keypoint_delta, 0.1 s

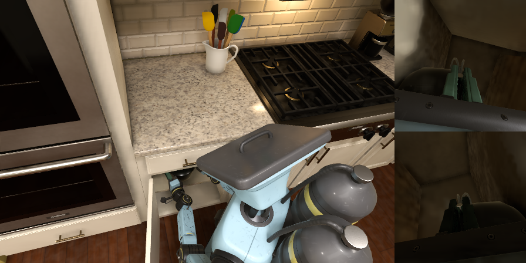R 42 1180 812, -70 7 71, 4 100 -6, 10. L -99 1179 685, -49 8 87, -4 -100 7, 10. Camera 1678, 5 76 65, 100 -6 0

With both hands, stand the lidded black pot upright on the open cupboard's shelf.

R500501498500508499499488500 L502500501500508499499488501
